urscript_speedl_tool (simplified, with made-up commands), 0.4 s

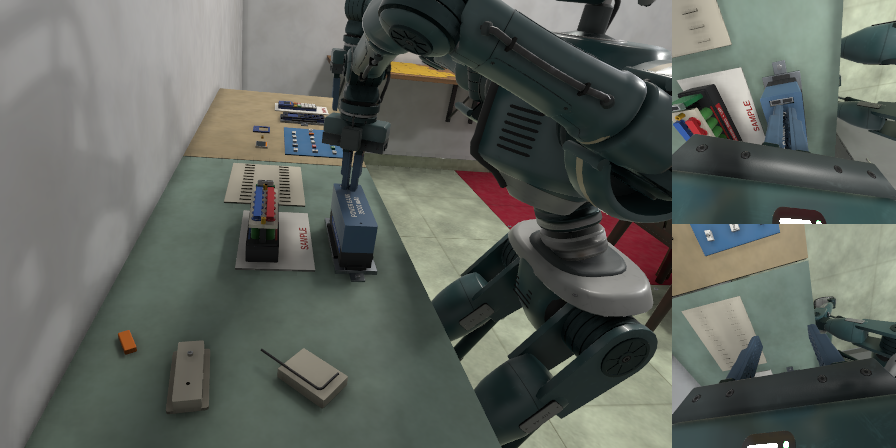R 61 236 1059, 1 100 0, 99 -1 11, 64. L 61 317 784, 0 100 0, 96 -1 -29, 6. Base. Camera 417, 5 46 89, 99 -11 0

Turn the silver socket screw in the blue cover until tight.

right: speedl(in_tool([0.000, 0.000, 0.000, 0.00, 0.00, 0.00]), a=5)
right: rq_move(106)
left: speedl(in_tool([0.000, 0.000, 0.000, 0.02, 0.01, 2.06]), a=5)
left: rq_move(254)
set_base([0.000, 0.000, 0.000])
